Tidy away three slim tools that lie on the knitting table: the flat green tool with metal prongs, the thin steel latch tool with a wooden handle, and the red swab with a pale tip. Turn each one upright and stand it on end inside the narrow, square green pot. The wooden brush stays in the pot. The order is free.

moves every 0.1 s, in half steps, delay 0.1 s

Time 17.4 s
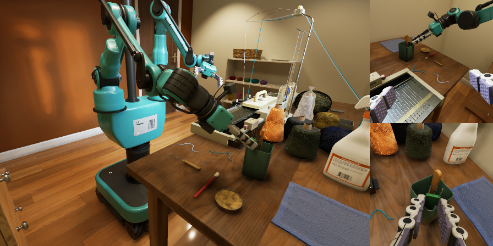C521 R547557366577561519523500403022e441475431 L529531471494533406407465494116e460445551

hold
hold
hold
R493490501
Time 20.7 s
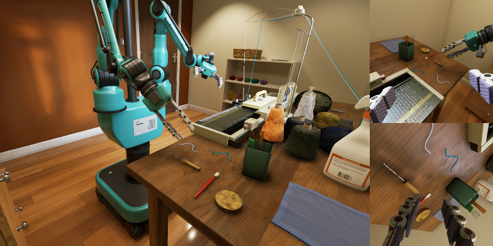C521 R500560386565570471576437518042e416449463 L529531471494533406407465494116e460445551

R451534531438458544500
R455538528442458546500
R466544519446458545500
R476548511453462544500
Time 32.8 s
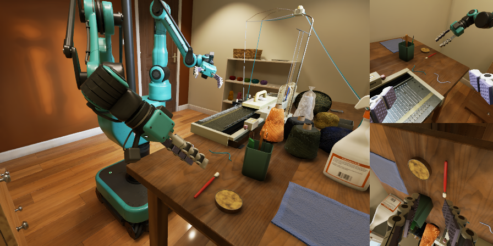C521 R508563344569569522444532576042e427479420 L529531471494533406407465494116e460445551

R500558484540496525503
R502536499525498516500
R502516503
hold
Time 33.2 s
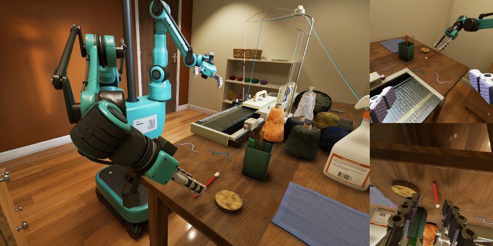C521 R507574339558569543439502579042e431503407 L529531471494533406407465494116e460445551

R501498504501500502500
hold
hold
hold
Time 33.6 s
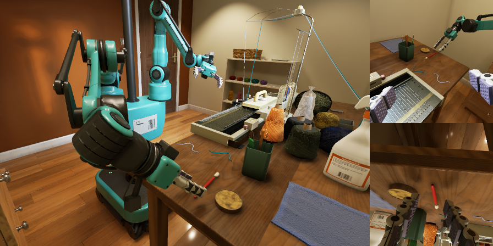C521 R507575339557569544439500579045e432505406 L529531471494533406407465494116e460445551

hold
hold
hold
R501494502
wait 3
R506512508498500501483
R514528512498500501480
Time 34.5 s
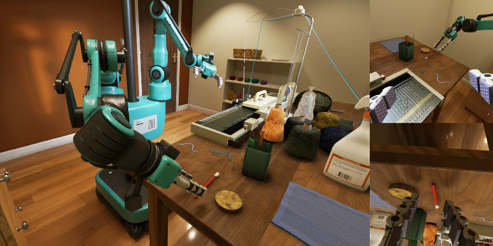C521 R508575339557569544439500579045e432505407 L529531471494533406407465494116e460445551

R516538513
R511536511
R505524506
hold
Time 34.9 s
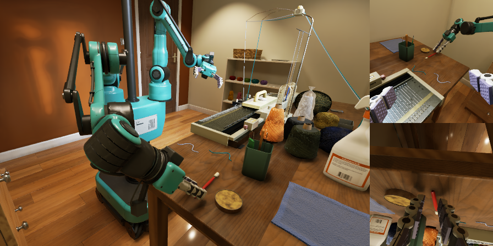C521 R510580340557570544439500579025e433507407 L529531471494533406407465494116e460445551

hold
R500498503500500500475
hold
hold
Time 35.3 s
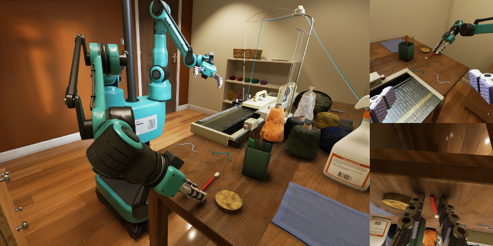C521 R510582340557570544439500579025e434508406 L529531471494533406407465494116e460445551

hold
hold
hold
hold
hold
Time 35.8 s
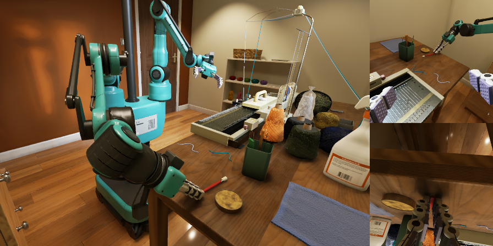C521 R510582341557570544439500579006e434508406 L529531471494533406407465494116e460445551

R501470504488498491500
R502442509476498483500
R509410524459496474500
R513392543444494471500
R521388568431494471500
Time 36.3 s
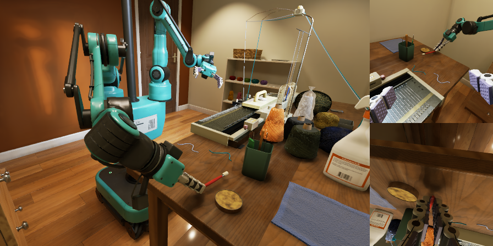C521 R510576341562569537439512578006e432497410 L529531471494533406407465494116e460445551

R525394590422492472500
R530408609418492480500
R533418619416492487500
R540426621415492496500
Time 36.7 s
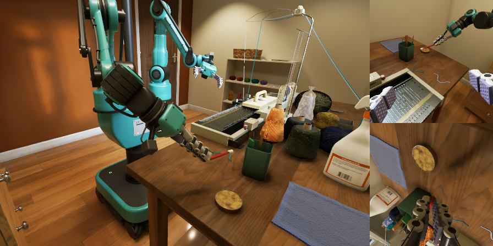C521 R515559353571569512441550563006e427469430 L529531471494533406407465494116e460445551

R546430619414492504500
R554434613417494514500
R561434607418494522500
R571434599420494530500
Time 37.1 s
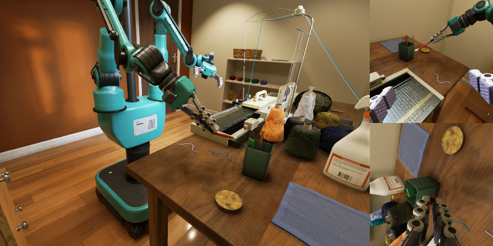C521 R522549372570569482438572531006e423453454 L529531471494533406407465494116e460445551

R579432593423492538500
R585434585428492544500
R589434575433492550500
R587436561438494557500
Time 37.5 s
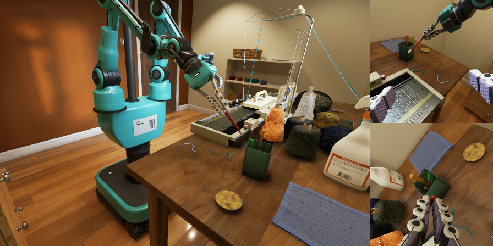C521 R534539387558568455423564498006e421448469 L529531471494533406407465494116e460445551

R581438551443496563500
R567446534451496567500
R553454519460498565500
R535466503472498555500
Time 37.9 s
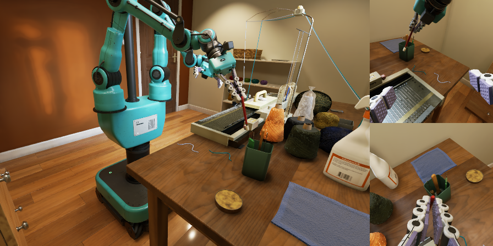C521 R547530396536567435407531480006e431451473 L529531471494533406407465494116e460445551

R521478491481500543500
hold
R502492493494500512500
hold
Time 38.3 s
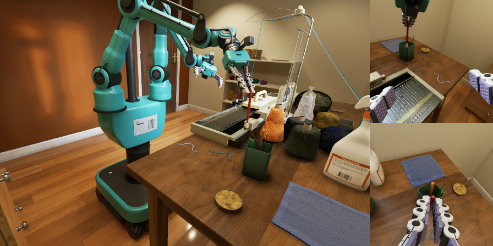C521 R552526396519565427403502477006e442456472 L529531471494533406407465494116e460445551

R497496500
hold
hold
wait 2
R496498498
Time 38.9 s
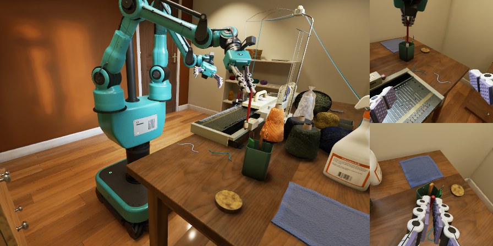C521 R552526396518565426403501477006e443456472 L529531471494533406407465494116e460445551

hold
R496498498
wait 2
R500496484500498500500
R504496466
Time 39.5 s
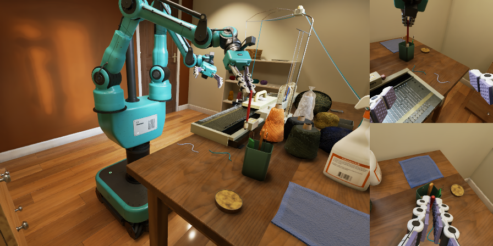C521 R552526396518565426403501477006e443456472 L529531471494533406407465494116e460445551

R508498445500498497500
R512500434
R512502434500498497500
R511508443
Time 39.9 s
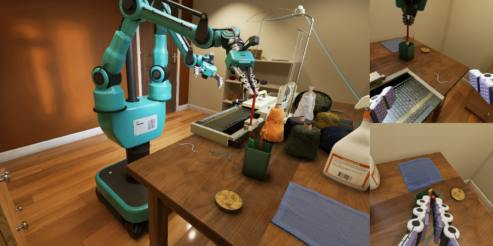C521 R554526389519565426403501476006e444458469 L529531471494533406407465494116e460445551

R505522461
R503538478
R500558490
R499574498
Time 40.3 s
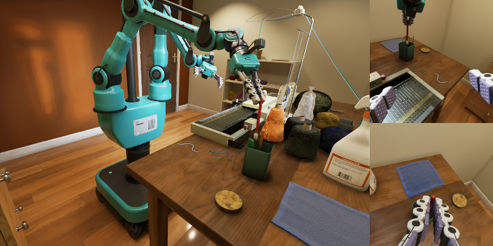C521 R555530381520565426403502475006e447460466 L529531471494533406407465494116e460445551

R497588500
R497592500
R497586500
R497574500
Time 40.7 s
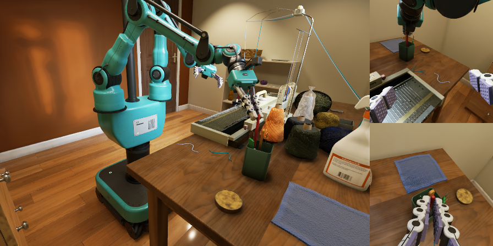C521 R555541381520564426403502475006e452464464 L529531471494533406407465494116e460445551

R497556500
R498540501
hold
R498508501
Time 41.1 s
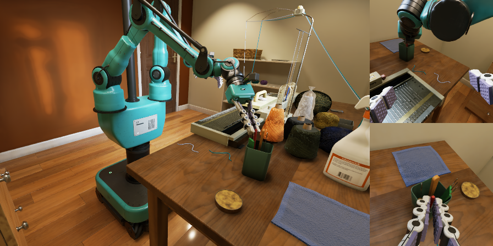C521 R555554381520565426403502475006e455467462 L529531471494533406407465494116e460445551

hold
R497498500
hold
hold
R497496500500500500510
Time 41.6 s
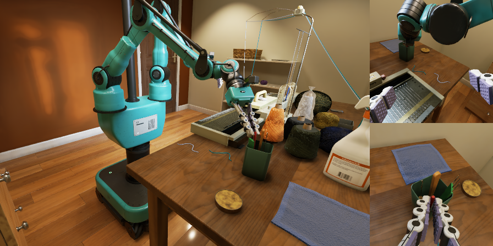C521 R555555381520565427403502475006e456468462 L529531471494533406407465494116e460445551

hold
hold
hold
hold
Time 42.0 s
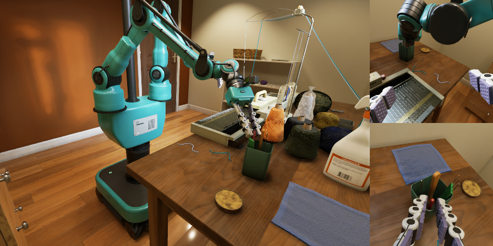C521 R555555381520565427403502475016e456468462 L529531471494533406407465494116e460445551

hold
R498490507
R495480517
R491462530500500500507
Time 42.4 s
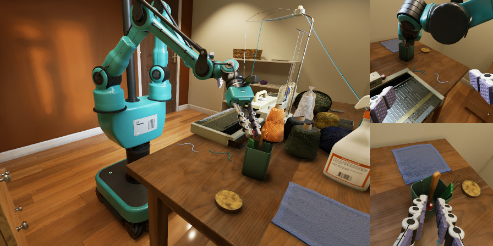C521 R555555381520565427403502475016e456468462 L529531471494533406407465494116e460445551

R485444545
R482430558500500500521
R480420565
R479418570499500498519
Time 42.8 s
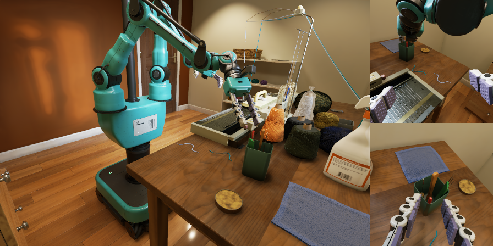C521 R554547388520565427403502475037e452463466 L529531471494532406407465494116e460445551

R478418569
R481424563500500500521
R482434552
R487452538500500500500
